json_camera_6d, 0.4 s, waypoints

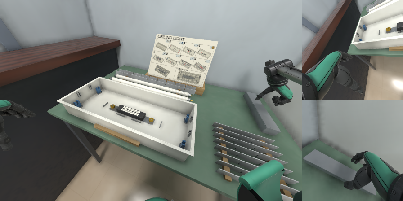R 660 1 573, 2 65 76, 93 27 -25, 72, tips 15 3 124, 24 90 125, 6 91 125, -10 40 66, -22 39 59. L -409 87 313, -6 76 65, 32 63 -70, 96, tips 15 12 123, 21 -106 124, 4 -106 125, -13 -107 122, -28 -104 102. Base. Head -19 31. Camera 435, 6 -76 -65
{"right": {"position": [0.660, 0.001, 0.573], "rotation": [0.370, -0.712, 0.597, 0.929, 0.270, -0.253], "gripper": 0.072, "thumb": [0.015, 0.003, 0.124], "index": [0.024, 0.090, 0.125], "middle": [0.006, 0.091, 0.125], "ring": [-0.010, 0.040, 0.066], "little": [-0.022, 0.039, 0.059]}, "left": {"position": [-0.409, 0.087, 0.313], "rotation": [0.945, -0.168, 0.280, 0.321, 0.633, -0.705], "gripper": 0.096, "thumb": [0.015, 0.012, 0.123], "index": [0.021, -0.106, 0.124], "middle": [0.004, -0.106, 0.125], "ring": [-0.013, -0.107, 0.122], "little": [-0.028, -0.104, 0.102]}, "base": [0.000, 0.000, 0.000], "head": [-0.332, 0.542]}

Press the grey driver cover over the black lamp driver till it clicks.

{"right": {"position": [0.667, 0.047, 0.619], "rotation": [0.371, -0.709, 0.599, 0.929, 0.276, -0.248], "gripper": 0.072, "thumb": [0.015, 0.003, 0.124], "index": [0.024, 0.090, 0.125], "middle": [0.006, 0.091, 0.125], "ring": [-0.010, 0.040, 0.066], "little": [-0.022, 0.039, 0.059]}, "left": {"position": [-0.409, 0.087, 0.314], "rotation": [0.945, -0.168, 0.280, 0.321, 0.632, -0.705], "gripper": 0.096, "thumb": [0.015, 0.012, 0.123], "index": [0.021, -0.106, 0.124], "middle": [0.004, -0.106, 0.125], "ring": [-0.013, -0.107, 0.122], "little": [-0.028, -0.104, 0.102]}, "base": [0.000, 0.000, 0.000], "head": [-0.332, 0.542]}
